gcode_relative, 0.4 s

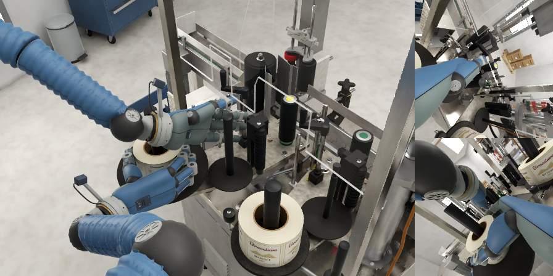R 668 314 69, 56 80 -21, 82 -58 0, 138, tips 27 -7 198, 37 157 199, 7 156 199, -22 154 194. L 851 133 159, 59 -78 -19, -61 -59 52, 43, tips 92 -165 119, 47 -224 161, 9 -245 162, -30 -231 155. Camera 355 -455 902, 38 61 -70, 81 -59 -7

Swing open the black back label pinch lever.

T1 G91 G1 X-1.6 Y-1.3 Z0.7 A-0.5 B-0.6 C0.1 S153.6
T1 M100 (thumb) -0.3 -16.1 -5.3
T1 M100 (index) -0.2 14.7 -4.1
T1 M100 (middle) -0.1 16.0 -3.0
T1 M100 (ring) -0.1 18.0 -2.8
T2 G91 G1 X-19.6 Y8.6 Z26.0 A-0.5 B1.8 C1.6 S44.1
T2 M100 (middle) -1.1 0.1 0.1
